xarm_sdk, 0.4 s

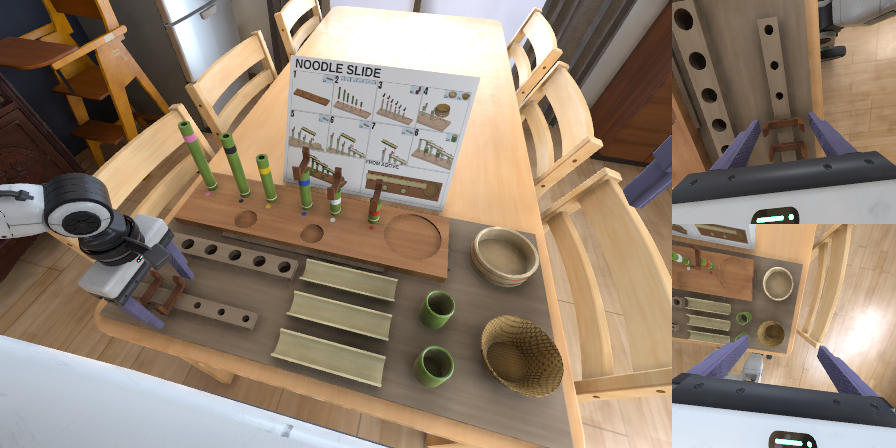R 409 -285 1074, 0 0 -100, 0 -100 0, 128. L 301 378 750, 0 0 -100, -100 1 0, 90. Base. Head 14 52. Camera 143 18 1279, 60 15 -79, 24 -97 0
right.set_servo_cartesian([408.9, -284.8, 1073.6, -180.0, 0.0, 0.0])
right.set_gripper_position(850)
left.set_servo_cartesian([300.7, 378.3, 749.7, 179.9, 0.1, -90.7])
left.set_gripper_position(598)
base.move(0.0, 0.0, 0.0)
head.move(14.1, 52.0)

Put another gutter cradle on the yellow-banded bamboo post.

right.set_servo_cartesian([408.7, -284.7, 1073.5, -180.0, 0.0, 0.0])
left.set_servo_cartesian([300.8, 378.1, 749.0, 180.0, 0.1, -90.7])
left.set_gripper_position(332)
base.move(-0.2, 0.0, 0.0)
head.move(14.2, 51.8)
